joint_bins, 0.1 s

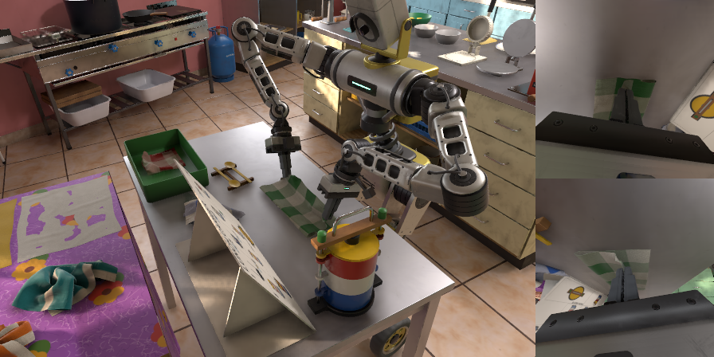R joints -62 138 20 140 -4 -21 65, 302 -109 40, 25 57 -79, -96 8 -25, 2. L joints 73 52 -96 139 51 -79 -6, 329 134 42, 30 -12 -95, 95 -9 31, 2. Torso joints 427. Base. Camera 920 800 757, -43 -71 -56, -84 53 -4

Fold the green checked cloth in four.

126 129 129 128 128 126 128 0 127 129 127 130 123 128 130 0 128 128 128 128
